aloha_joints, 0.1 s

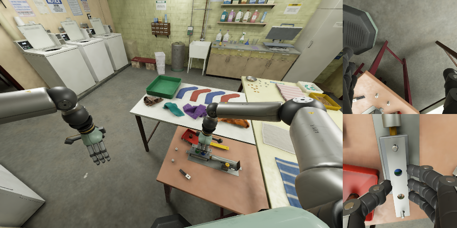R joints 86 46 -113 95 -66 -1 -12, 499 -277 975, -6 3 -100, -87 49 7, 19, tips 0 -19 144, 23 18 147, 0 18 147, -23 18 146. L joints 112 50 -119 111 -74 8 -17, 497 284 1132, 1 -1 -100, 97 26 1, 126, tips 0 76 145, 23 -74 147, 0 -74 147, -23 -74 147. Torso joints 924. Base. Camera 138 -13 1656, 72 -12 -69, -16 -99 0
[1.953, 0.879, -2.077, 1.933, -1.283, 0.145, -0.295, 1.00, 0.000, 0.076, 0.145, 0.023, -0.074, 0.147, 0.000, -0.074, 0.147, -0.023, -0.074, 0.147, 1.502, 0.799, -1.967, 1.659, -1.147, -0.023, -0.207, 0.15, 0.000, -0.019, 0.144, 0.023, 0.018, 0.147, 0.000, 0.018, 0.147, -0.023, 0.018, 0.146, 0.924, 0.000, 0.000, 0.000]

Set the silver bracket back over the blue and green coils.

[1.953, 0.879, -2.077, 1.934, -1.283, 0.145, -0.295, 1.00, 0.000, 0.076, 0.145, 0.023, -0.074, 0.147, 0.000, -0.074, 0.147, -0.023, -0.074, 0.147, 1.466, 0.785, -1.973, 1.626, -1.115, -0.038, -0.224, 0.04, 0.000, -0.011, 0.142, 0.023, 0.013, 0.146, 0.000, 0.012, 0.145, -0.023, 0.015, 0.145, 0.924, 0.000, 0.000, 0.000]
